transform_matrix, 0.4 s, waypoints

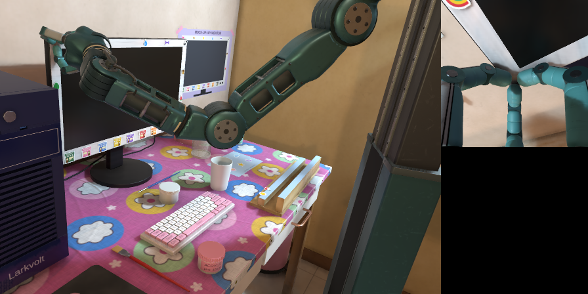R 723 61 447, 94 -34 2, 30 81 -50, 10, tips 0 -13 136, 11 7 136, -11 6 136. Base. Camera 188 798 548, 14 -92 -36, -98 -19 11
matrix: -0.156 0.303 0.940 0.723 -0.474 0.812 -0.340 0.061 -0.866 -0.499 0.018 0.447; gripper: 0.010; thumb: 0.000 -0.013 0.136; index: 0.011 0.007 0.136; middle: -0.011 0.006 0.136
base: 0.000 0.000 0.000

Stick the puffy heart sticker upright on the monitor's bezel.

matrix: -0.155 0.303 0.940 0.724 -0.475 0.812 -0.339 0.061 -0.866 -0.499 0.018 0.447; gripper: 0.000; thumb: 0.000 -0.007 0.136; index: 0.005 0.003 0.136; middle: -0.005 0.003 0.136
